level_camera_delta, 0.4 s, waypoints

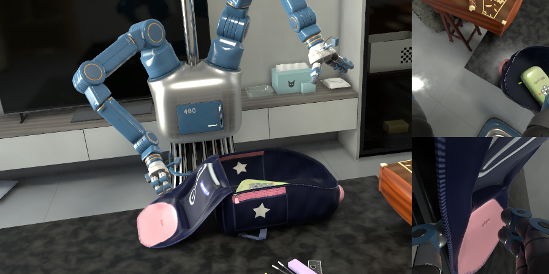R -201 800 1414, 35 53 -77, -22 -75 -62, 48, tips 0 -36 116, 15 35 118, -15 35 118. L 385 482 1555, 37 82 -44, -76 0 -65, 115, tips 0 91 100, 15 -91 103, -15 -91 103. Camera 861, -3 39 92, 100 9 0

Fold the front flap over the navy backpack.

R474502492497500515499t500500500i500500500m500501499 L500500500500501501500t500500499i500500501m500500500
